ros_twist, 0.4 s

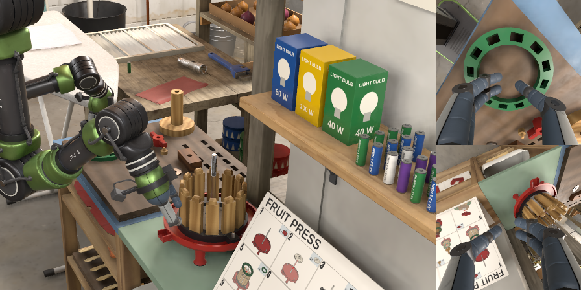R 330 -478 1032, 48 22 -85, 13 94 31, 22, tips 0 -20 145, 12 19 147, -12 19 146. L 398 237 866, 0 0 -100, 79 62 0, 21, tips 0 20 145, 12 -19 147, -12 -19 146. Base. Camera -115 -1528 1773, 41 79 -46, 90 -44 3

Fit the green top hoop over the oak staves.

right_twist: {linear: {x: 0.000, y: 0.000, z: 0.000}, angular: {x: 0.00, y: 0.00, z: 0.00}}
right_gripper: {position: 0.022}
right_thumb: {thumb_x: 0.000, thumb_y: 0.000, thumb_z: 0.000}
right_index: {index_x: 0.000, index_y: 0.000, index_z: 0.000}
right_middle: {middle_x: 0.000, middle_y: 0.000, middle_z: 0.000}
left_twist: {linear: {x: 0.003, y: 0.001, z: -0.061}, angular: {x: 0.00, y: 0.00, z: 0.00}}
left_gripper: {position: 0.066}
left_thumb: {thumb_x: 0.000, thumb_y: 0.064, thumb_z: 0.001}
left_index: {index_x: 0.000, index_y: -0.064, index_z: 0.000}
left_middle: {middle_x: 0.000, middle_y: -0.064, middle_z: 0.000}
cmd_vel: {linear: {x: 0.000, y: 0.000}, angular: {z: 0.000}}
